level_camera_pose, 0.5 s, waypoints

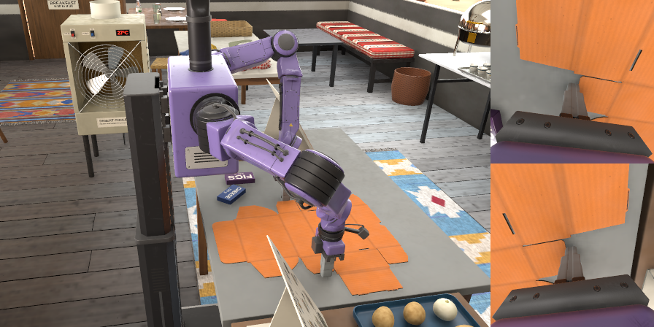R 237 830 986, 0 100 0, 20 0 -98, 0. L 155 829 1386, 0 100 1, 20 1 -98, 0. Base. Camera 842, 1 45 89, 100 -1 0
R559707497500600500520500402000 L539707596500600501520501402000 B500500500

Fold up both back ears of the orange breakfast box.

R559698500500600501520501402000 L540698593500600500520500402000
